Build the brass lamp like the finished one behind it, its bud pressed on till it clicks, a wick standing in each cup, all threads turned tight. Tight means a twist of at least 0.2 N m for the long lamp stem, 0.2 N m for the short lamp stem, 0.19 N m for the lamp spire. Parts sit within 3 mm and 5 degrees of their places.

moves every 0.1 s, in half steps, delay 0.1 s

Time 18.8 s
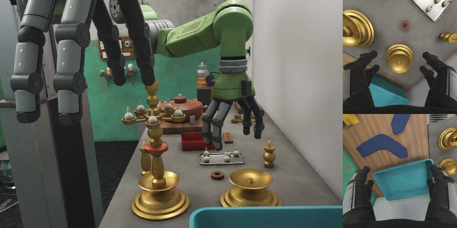C516 R483513320500600500530500595126t518426647i518574647m482574647r482426647e450477386 L531562418500600499584500554095t518555647i518444647m482444647r482556647e488507480

L446478587502460502500i500511500m500511500r500489500
L442482584502458502500t500496500i500511500m500511500r500489500
L438484583502458500500t500497500i500511500m500511500r500488500
L430486576502460500500t500495500i500512500m500512500r500488500
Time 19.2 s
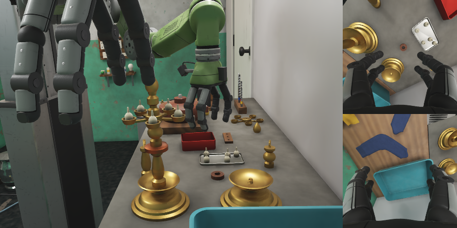C516 R483513320500600500530500595126t518426647i518574647m482574647r482426647e450477386 L519557437500600499564501577072t518545647i518457647m482457647r482542647e476511496

L422490562504462503500t500493500i500512500m500512500r500488500
L414494540504464503500t500491500i500511500m500511500r500489500
L409502514502468502500t500488500i500506500m500506500r500494500e471496545
L409510494502472502500t500488500i500504500m500505500r500496500
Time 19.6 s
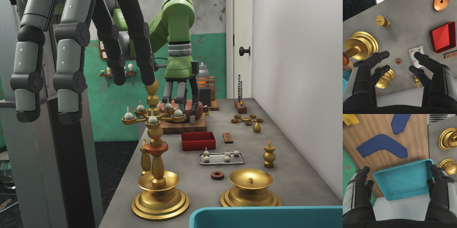C516 R483513321500600500530500595126t518426647i518574647m482574647r482426647e451477386 L502555447500600500541500591050t518537647i518471647m482470647r482529647e465513511

L414518481502474500500t500496499i500507498m500507498r500493498
L427528475500480500500t500498500i500502500m500502500r500499500
L447536481t500498500
L465538489t500497500
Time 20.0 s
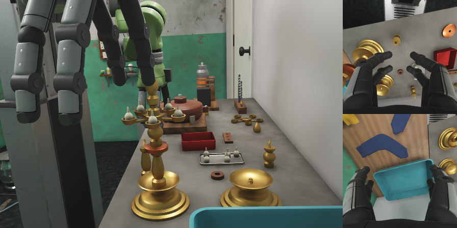C516 R483513320500600500530500595126t518426647i518574647m482574647r482426647e451477386 L485560443501600500525499597038t518529647i518475646m482475646r482525646e463515515

L482534496i500499500m500499500r500501500
L492526500
L498516502
L498506502
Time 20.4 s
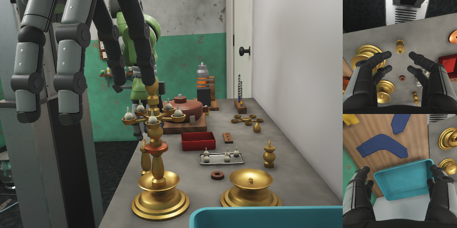C516 R483513321500600500530500595126t518426647i518574647m482574647r482426647e451477386 L482567442500600500525500597037t518527647i518474647m482474647r482526647e463517516

L499502504
hold
hold
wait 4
L500516502
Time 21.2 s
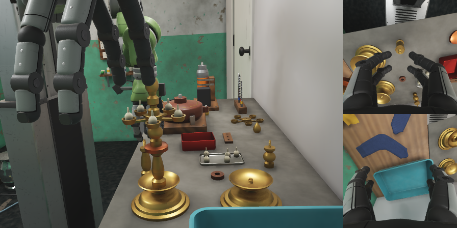C516 R483513320500600500530500595126t518426647i518574647m482574647r482426647e451477386 L482567442500600500525500597037t518527647i518474647m482474647r482526647e463518516

L500532502
L497534504
L498528502
L500524502
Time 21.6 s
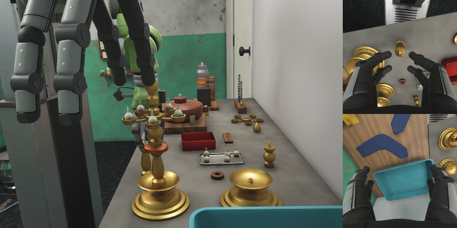C516 R483513320500600500530500595126t518426647i518574647m482574647r482426647e451477386 L482573442500600500525500597037t518527647i518474647m482474647r482526647e463519516

L499522504
L500512502
hold
hold
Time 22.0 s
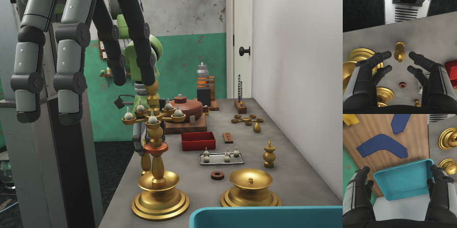C516 R483513320500600500530500595126t518426647i518574647m482574647r482426647e451477386 L482577442500600500525500597037t518527647i518474647m482474647r482526647e463520517

Lt500497500i500503500m500503500r500497500
Lt500492500i500508500m500509500r500492500
Lt500488500i500512500m500512500r500488500
Lt500489500i500512500m500512500r500488500
Lt500496498i500506498m500506498r500494498
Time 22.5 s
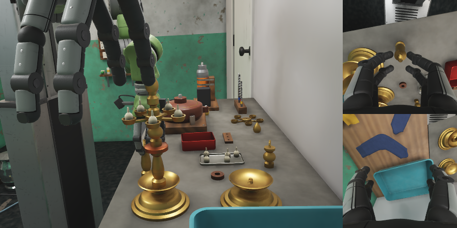C516 R483513320500600500530500595126t518426647i518574647m482574647r482426647e451477386 L482577442500600500525500597024t518520647i518480647m482480647r482520647e463520517

Lt500490495i500515493m500512494r500488494
Lt500483491i500524487m500519489r500481489
Lt500482492i500524488m500518491
L498498502t500480492i500526489m500514494r500486494
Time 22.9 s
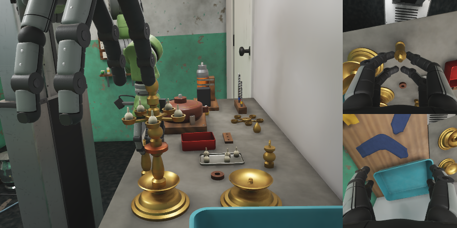C516 R483513320500600500530500595126t518426647i518574647m482574647r482426647e451477386 L482577442500600500525500597020t518518646i518482646m482494642r482507642e463520517

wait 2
Li500527488
hold
L500496502
L499484504
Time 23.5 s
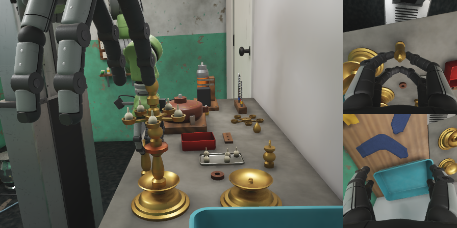C516 R483513320500600500530500595126t518426647i518574647m482574647r482426647e451477386 L482577442500600500525500597019t518517646i518482646m482495642r482506642e463520517

L501468504500496500500
L509448504500488502500
L525434505500478502500
L556436507500466500500
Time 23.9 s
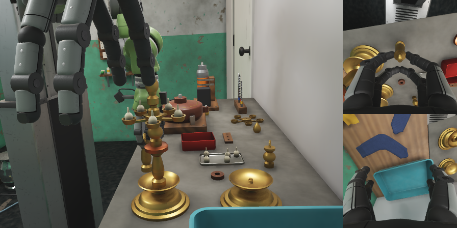C516 R483513320500600500530500595126t518426647i518574647m482574647r482426647e451477386 L483571442500600500521500598019t518517646i518482646m482495642r482506642e463519516

L582450508500456500500
L598462499500448500500
L603470486502444498500
L598474467502442498500
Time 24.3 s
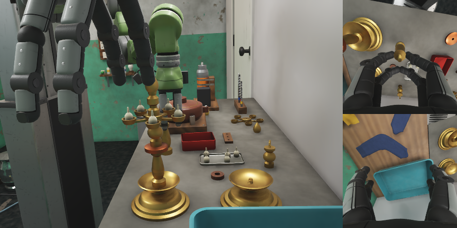C516 R483513320500600500530500595126t518426647i518574647m482574647r482426647e451477386 L499560443499600499490501599019t518517646i518482647m482495642r482506642e466516510

L592478449500440500500
L584478437500438500500
L577478430500440498500
L572478427498444498500
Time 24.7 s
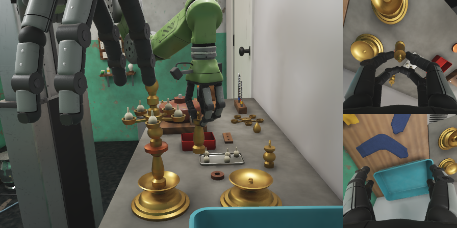C516 R483513320500600500530500595126t518426647i518574647m482574647r482426647e450477386 L520556432499600501447499585019t518517646i518482647m482495642r482506642e478514493

L566480428498450498500
L556486434498458498500
L548496442498466498500
L537510457496474499500
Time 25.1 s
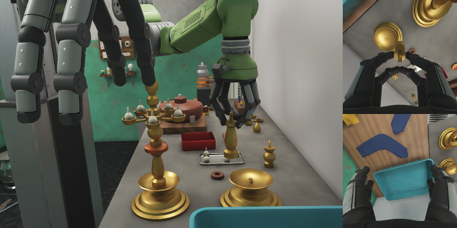C516 R483513320500600500530500595126t518426647i518574647m482574647r482426647e450477386 L535553416499600501419499559019t518517646i518482647m482495642r482506642e491507477

L525520468496480499500
L512526482496488499500
L504524493
L498516500498498498500
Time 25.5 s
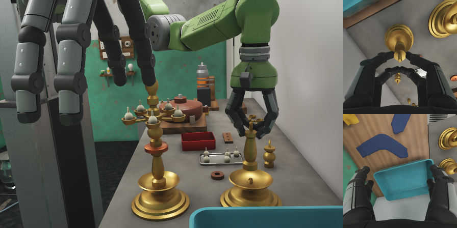C516 R483513320500600500530500595126t518426647i518574647m482574647r482426647e450477386 L541557408499600501411499545019t518517646i518482647m482495642r482506642e496504470

L498508502
hold
L498498502
hold
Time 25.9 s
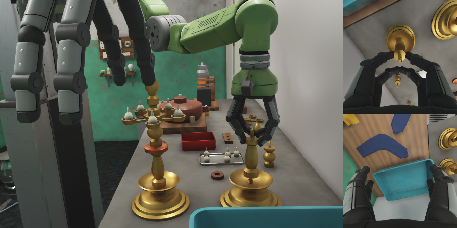C516 R483513320500600500530500595126t518426647i518574647m482574647r482426647e450477386 L542560408500600500410500544019t518517646i518482647m482495642r482506642e496504470

hold
hold
hold
hold
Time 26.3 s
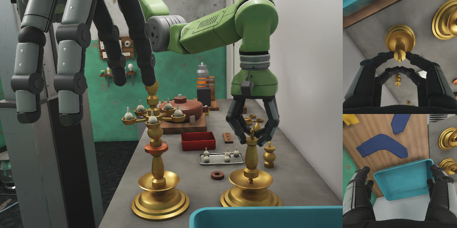C516 R483513320500600500530500595126t518426647i518574647m482574647r482426647e450477386 L542560408500600500410500544019t518517646i518482647m482495642r482506642e496504470

hold
hold
L498504502
L496512501498500502500
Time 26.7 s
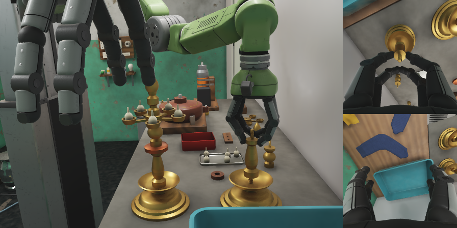C516 R483513320500600500530500595126t518426647i518574647m482574647r482426647e450477386 L542560408500600500410500544019t518517646i518482647m482495642r482506642e496504470

L496514501
L500512502498508500500
L504506501498538500500
L507498495498570500500
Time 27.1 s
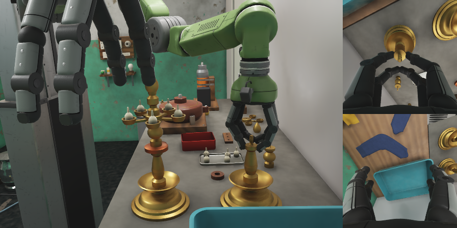C516 R483513320500600500530500595126t518426647i518574647m482574647r482426647e450477386 L541564408500600500411500546019t518517646i518482646m482495642r482506642e495505470

L507498493500588500500
L506498491500590500500
L504498491500590500500
L502498490498590498500
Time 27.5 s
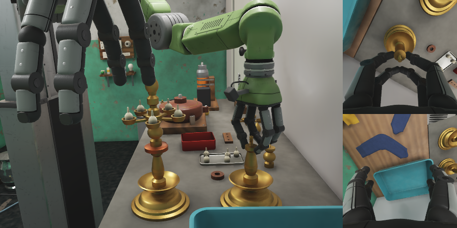C516 R483513320500600500530500595126t518426647i518574647m482574647r482426647e450477386 L543564406499600500453500588019t518517646i518482646m482495642r482506642e497502468

L500498490498590500500
L498498489500590500500
L494498489500590500500
L492498490498590500500
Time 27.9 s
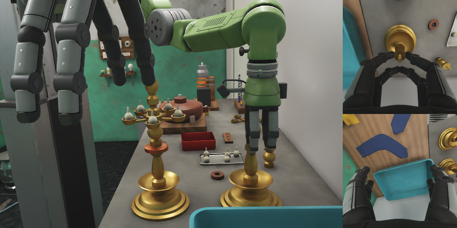C516 R483513320500600500530500595126t518426647i518574647m482574647r482426647e450477386 L544564403499600500519500598019t518517646i518482647m482495642r482506642e498500466

L491498492498590500500
L489498494500590498500
L487498495500588498500
L486498497500588500500
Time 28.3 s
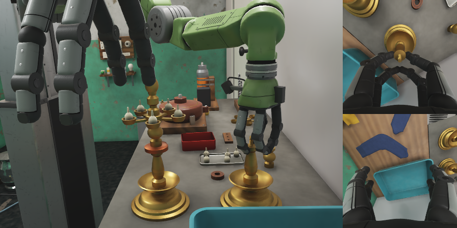C516 R483513320500600500530500595126t518426647i518574647m482574647r482426647e450477386 L542564400500600500577501564019t518517646i518482647m482495642r482506642e498498464

L486498499500590500500
L485498501498590500500
L485498503498590500500
L485498505500590500500
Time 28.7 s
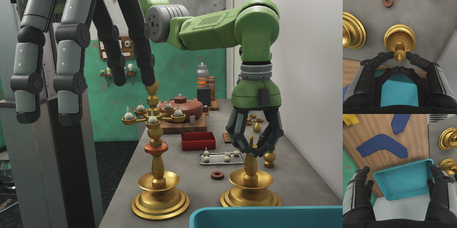C516 R483513320500600500530500595126t518426647i518574647m482574647r482426647e450477386 L540564399500600499600500502019t518517646i518482647m482495642r482506642e497498464

L486498509500590498500
L486498509498590498500
L487498512500590500500
L489498514500590500500
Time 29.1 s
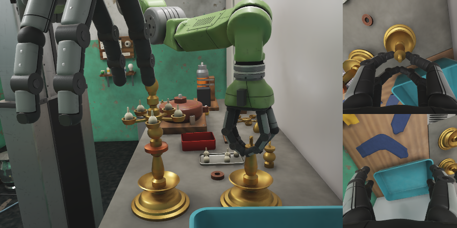C516 R483513320500600500530500595126t518426647i518574647m482574647r482426647e450477386 L537564400500600499579500439019t518517646i518482646m482495642r482506642e494499466

L491498514500590500500
L494498517500588500500
L496498518498590500500
L499498516498590500500
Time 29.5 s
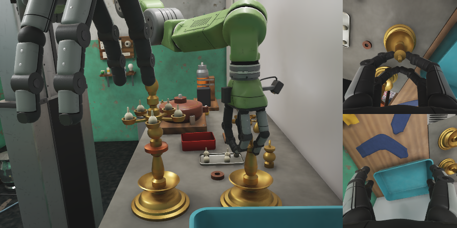C516 R483513320500600500530500595126t518426647i518574647m482574647r482426647e450477386 L535564403499600500523500403019t518517646i518482646m482495642r482506642e493500468

L501498516500590498500
L503498517500590498500
L505498515500590500500
L507498514500590500500
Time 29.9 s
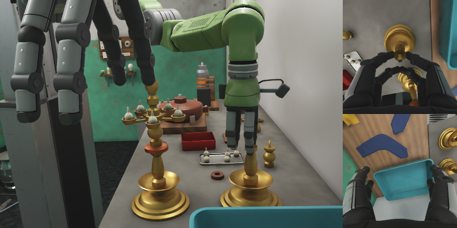C516 R483513320500600500530500595126t518426647i518574647m482574647r482426647e450477386 L535564406500600500457500410019t519517646i518482646m482495642r482506642e492500471

L510498512498590500500
L510498510498590500500
L511498508500590500500
L511498506500584500500
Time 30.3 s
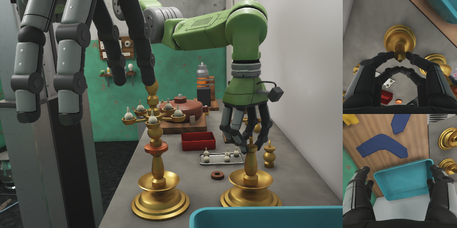C516 R483513320500600500530500595126t518426647i518574647m482574647r482426647e450477386 L537564408500600499410499457019t519517646i518482646m482495642r482506642e493498472

L505498503498552500500
hold
hold
hold
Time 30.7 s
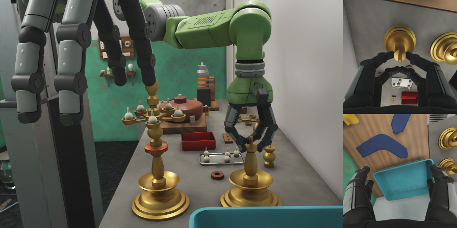C516 R483513320500600500530500595126t518426647i518574647m482574647r482426647e450477386 L539564408499600499400499496019t519517646i518482647m482495642r482506642e494497472

L498500502t500491497i500515495m500507497r500493497
Lt500501500i500501500m500501500r500499500
L497500504502500500500i500499500m500499500r500501500
Lt500501500i500499500m500498500r500502500
L500500502500500500500t500502500i500499500
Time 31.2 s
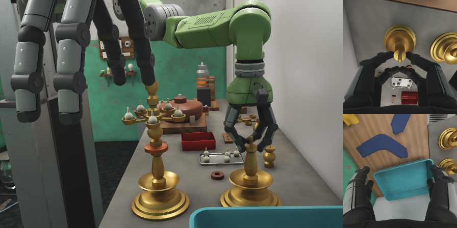C516 R483513321500600500530500595126t518426647i518574647m482574647r482426647e450477386 L539564408500600500400500496023t519519647i518480647m482493643r482507643e494497471

Lt500503500i500498500m500498500r500502500
Lt500509500i500492500m500486502r500513502
Lt500507500m500484503r500516503
Lt500504500i500495500m500485503r500515503
